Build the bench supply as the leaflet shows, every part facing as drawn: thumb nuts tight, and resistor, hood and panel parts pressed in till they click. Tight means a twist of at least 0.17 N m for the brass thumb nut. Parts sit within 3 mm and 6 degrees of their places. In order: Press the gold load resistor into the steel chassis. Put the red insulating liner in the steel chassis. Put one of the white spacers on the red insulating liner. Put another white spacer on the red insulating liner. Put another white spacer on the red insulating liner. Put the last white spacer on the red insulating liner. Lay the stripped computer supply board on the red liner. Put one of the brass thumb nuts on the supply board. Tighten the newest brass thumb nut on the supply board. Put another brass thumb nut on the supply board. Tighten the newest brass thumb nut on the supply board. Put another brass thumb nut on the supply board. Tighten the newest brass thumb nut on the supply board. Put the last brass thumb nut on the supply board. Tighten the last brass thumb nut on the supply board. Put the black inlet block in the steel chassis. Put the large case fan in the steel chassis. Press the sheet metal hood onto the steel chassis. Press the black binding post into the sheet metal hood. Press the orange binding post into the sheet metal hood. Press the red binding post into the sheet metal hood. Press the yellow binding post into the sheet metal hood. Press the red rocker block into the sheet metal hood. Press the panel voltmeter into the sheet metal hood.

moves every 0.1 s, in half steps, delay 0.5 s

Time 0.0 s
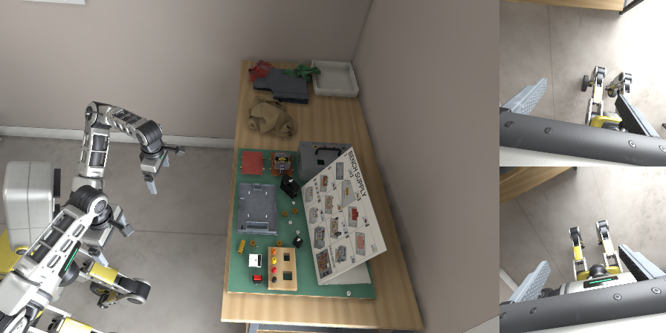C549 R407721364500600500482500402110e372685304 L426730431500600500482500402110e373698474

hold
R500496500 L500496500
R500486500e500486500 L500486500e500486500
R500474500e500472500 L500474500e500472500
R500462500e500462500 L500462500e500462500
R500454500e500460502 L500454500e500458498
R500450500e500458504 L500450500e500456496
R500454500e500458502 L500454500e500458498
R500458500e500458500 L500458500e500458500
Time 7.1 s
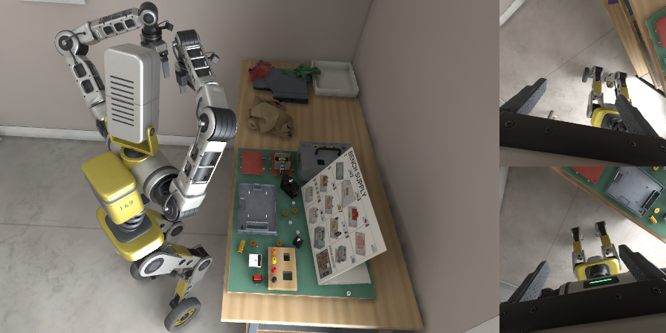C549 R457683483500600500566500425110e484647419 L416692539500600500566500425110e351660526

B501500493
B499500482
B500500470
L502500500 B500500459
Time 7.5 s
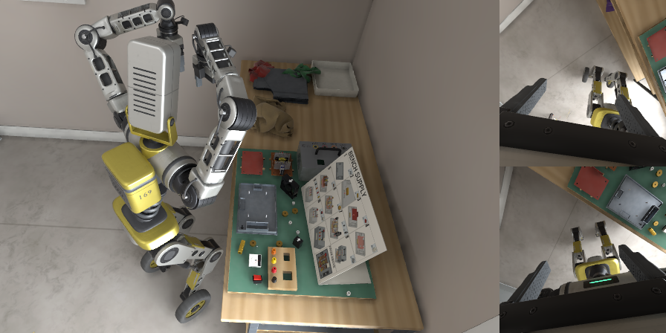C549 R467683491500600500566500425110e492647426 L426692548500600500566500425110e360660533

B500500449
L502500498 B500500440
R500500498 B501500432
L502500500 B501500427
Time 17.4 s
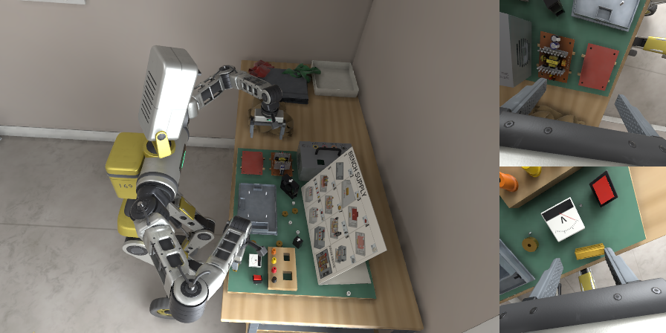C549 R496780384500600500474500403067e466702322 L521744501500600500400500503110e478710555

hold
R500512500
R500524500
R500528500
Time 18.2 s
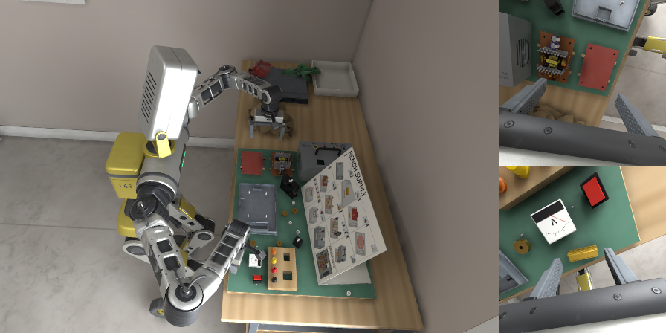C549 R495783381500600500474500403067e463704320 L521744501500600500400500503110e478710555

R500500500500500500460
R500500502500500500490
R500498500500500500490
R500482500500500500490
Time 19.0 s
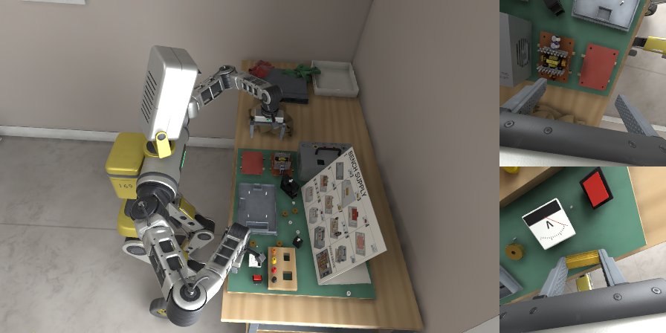C549 R495786381500600500474500403049e464705320 L521744501500600500400500503110e478710555

R509492615500486500500
R510506626500486500500
R510510627502486500500
R510510627502486500500e577502622
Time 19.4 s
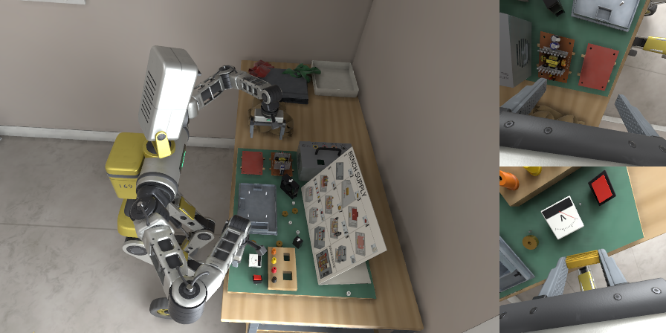C549 R496776388500600500476500403049e469701324 L521744501500600500400500503110e478710555

R510510626502488500500e563506624
R509512621502488500500e547510617
R508516609502488500500
R507520577502492498500
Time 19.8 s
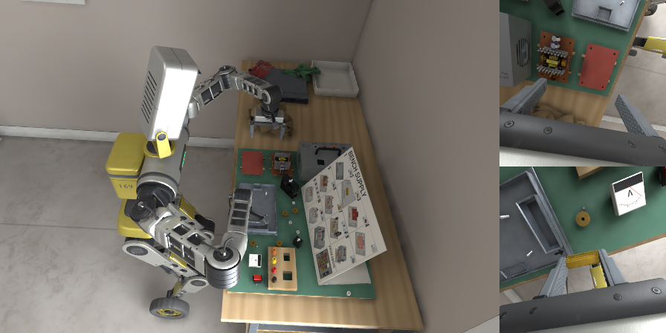C549 R497775413500600499486499401049e490697346 L521744501500600500400500503110e478710555

R506520545502496498500
R504514518
hold
hold
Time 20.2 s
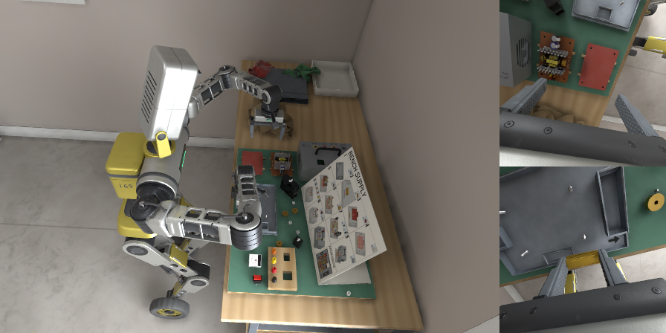C549 R499778439499600499495499400049e501699372 L521744502500600500400500503110e478710555

hold
hold
hold
R500502500500498500500
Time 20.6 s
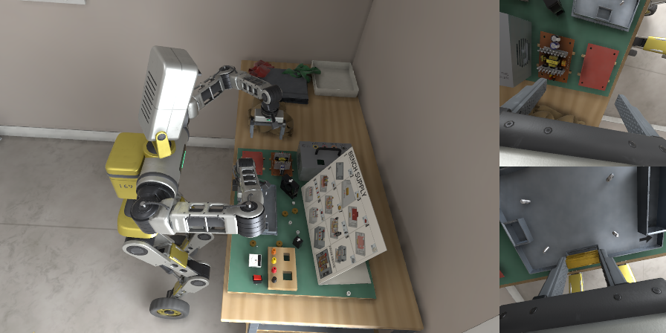C549 R499781445500600500497500400049e502701377 L521744501500600500400500503110e478710555

R498504500
R498508500
R500510500
R500510500
R500508500
R500508500
R500510500
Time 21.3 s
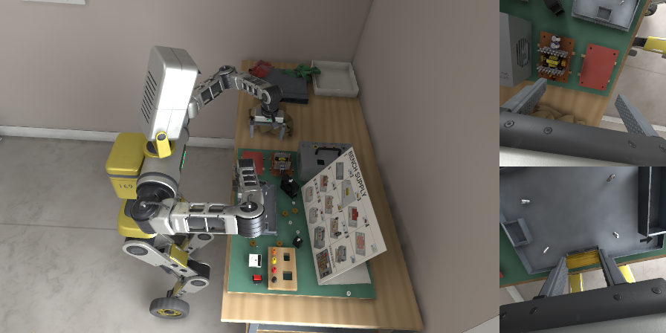C549 R499781445500600500498500400049e502702377 L521744501500600500400500503110e478710555

R500510500
R500514500
R500518500
R500522500
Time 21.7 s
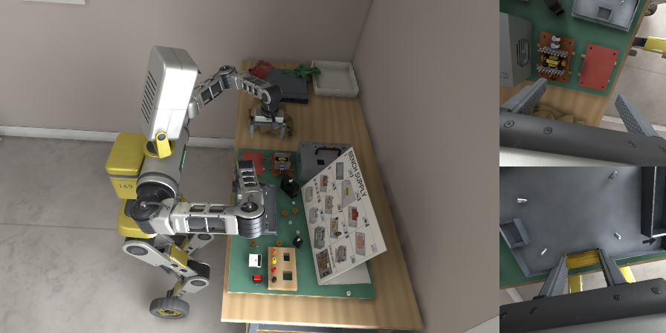C549 R499783445500600500498500400049e503703378 L521744501500600500400500503110e478710555

hold
hold
R500512500
R500504500500500500510
R500502500500500500507
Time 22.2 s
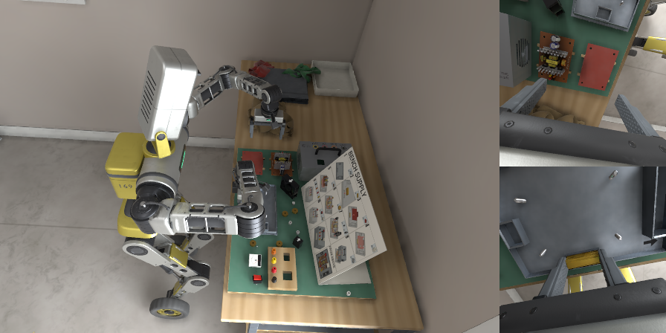C549 R499784445500600500498500400049e503703378 L521744501500600500400500503110e478710555

hold
hold
R500496500 L500502500500500500481
R500484500 L500518500
R500466498 L500538500500500500460
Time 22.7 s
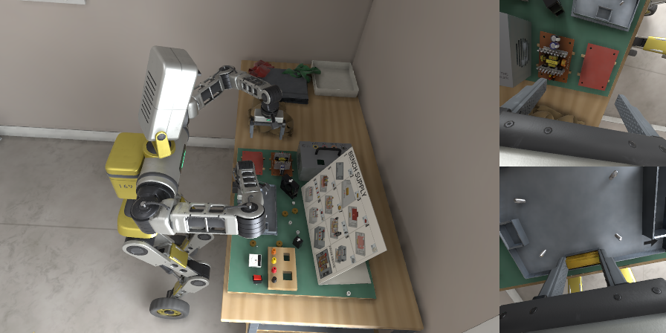C549 R499784445500600500498500400059e503703378 L521744502500600500400500503110e478710555

R503440486 L500570500500500498460
R507420471 L500598500500500498460
R514430439 L500612500498500500469
R523450408e467472406 L500608500498500500495
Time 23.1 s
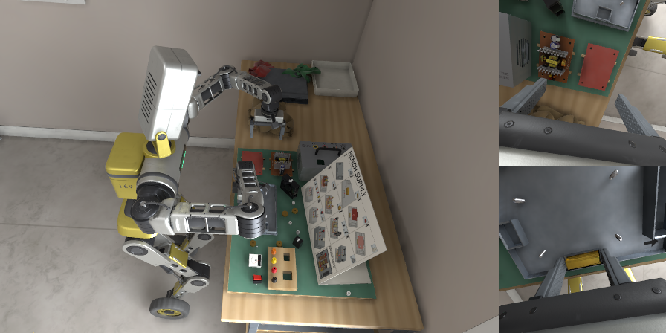C549 R499784445500600500498500400056e502703378 L521744501500600500400500503091e478711555

R528466390e457482398 L500582500
R529474388e450492395 L500550500
R527476388e445500404 L500524500
R527476388e440504412
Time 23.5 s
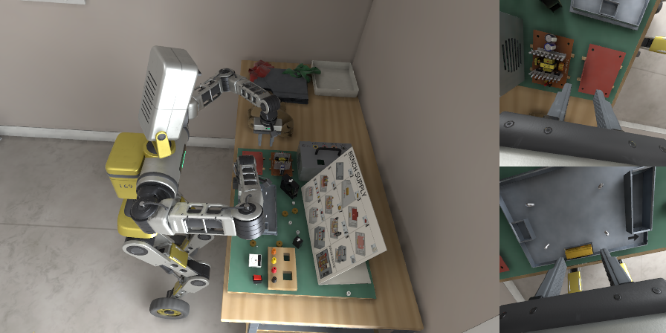C549 R501770441500600500498500400056e499695368 L521761501500600500400500503020e476718557

R526478392e439506422
R523482404
R519486429
R512492455
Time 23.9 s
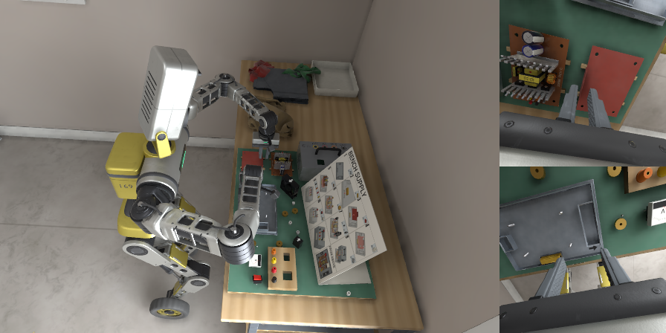C549 R506763417500600501498501400056e489693346 L521777502500600500400500503017e475722557

R506496478
hold
hold
R500500502
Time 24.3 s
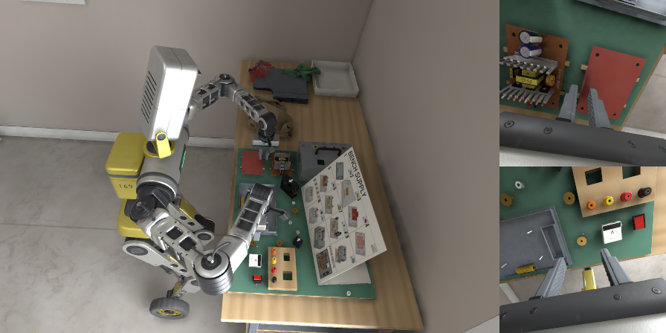C549 R512758396500600501498501400056e477695332 L521777501500600499400500503017e475722557

hold
hold
L500516498
L500530498
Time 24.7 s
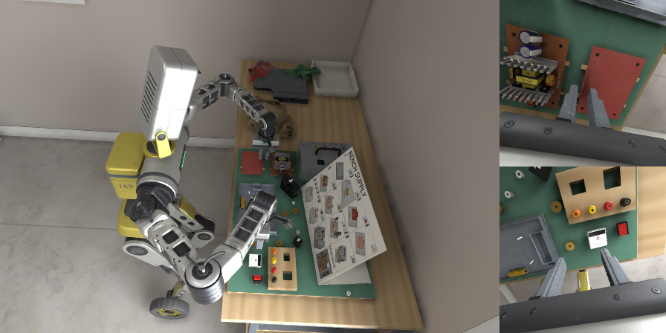C549 R513757392500600500498500400056e476695330 L521777501500600499400500503017e475722557

L500536500
L500530502
L500518500
L500506500500500500483
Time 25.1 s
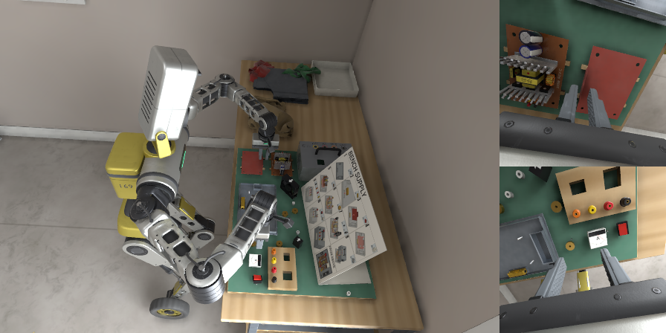C549 R513757392500600500498500400056e476695330 L521778501500600499400500503017e475723557

hold
hold
hold
L500498500
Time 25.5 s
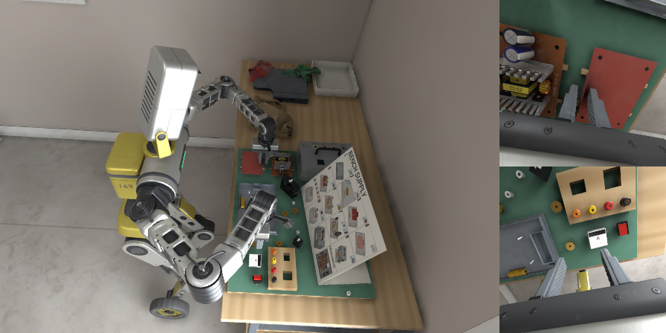C549 R513757392500600500498500400056e476695330 L521784501500600499400500503017e475725557

L500486500
L500468496
L502448476
L504440452e536478475
L507460422
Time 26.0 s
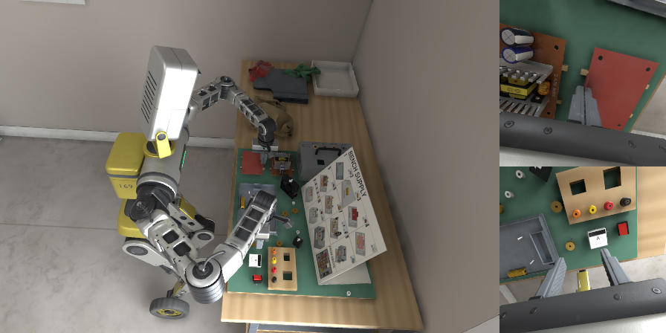C549 R513757392500600500498500400056e476695330 L521784501500600499400500502000e475725557

L509488398
L509506384
L509510382
L509512384
